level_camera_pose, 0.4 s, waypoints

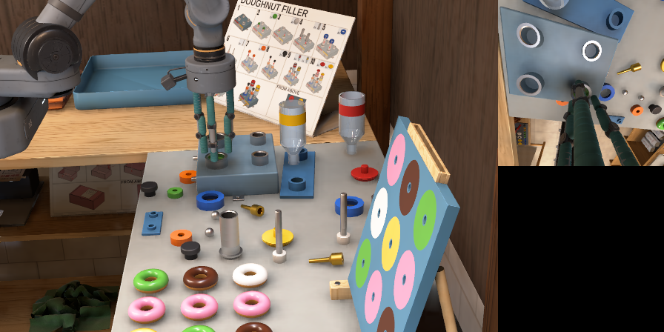R -101 678 1603, 0 100 0, 84 0 -55, 43. Camera 764, -2 41 91, 100 4 0
R475669651500600500584500445043

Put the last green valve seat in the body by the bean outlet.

R471662649500600500592500461046
